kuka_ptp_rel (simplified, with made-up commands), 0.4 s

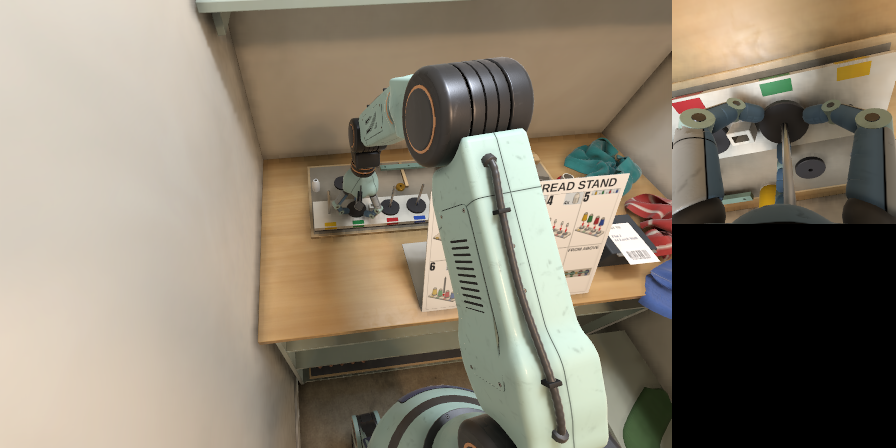R joints -6 47 85 3 45 -43, 564 77 38, -3 5 -100, 68 73 2, 47, tips 0 -32 135, 27 16 133, -27 16 133. Torso joints 315. Base. Camera 42 201 707, 58 -7 -81, -12 -99 0

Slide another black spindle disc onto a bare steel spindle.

PTP_REL {A1 0.02, A2 0.24, A3 -0.10, A4 0.01, A5 -0.14, A6 -0.03}
GRIP(32.3)
SET_thumb({thumb_x 0.0, thumb_y -4.3, thumb_z 1.3})
SET_index({index_x 5.1, index_y 3.5, index_z 2.3})
SET_middle({middle_x -4.8, middle_y 2.3, middle_z 1.6})
